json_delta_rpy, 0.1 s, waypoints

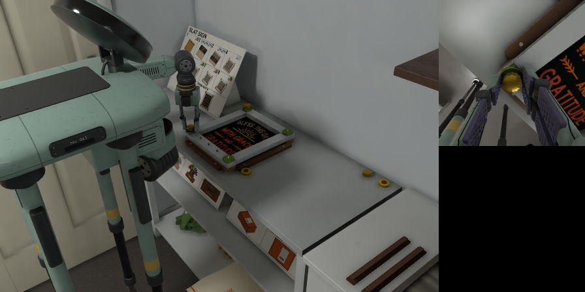R 476 205 65, 0 0 -100, 75 -66 0, 31. Base. Camera -187 -972 848, 46 70 -55, 81 -58 -5

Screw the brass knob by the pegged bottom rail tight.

{"arm": {"position": {"x": 0.4, "y": 0.5, "z": 0.8}, "rotation": {"roll": 0.3, "pitch": 0.0, "yaw": 22.7}}, "base": {"forward": 0.2, "left": -0.2, "turn_left": 0.0}}
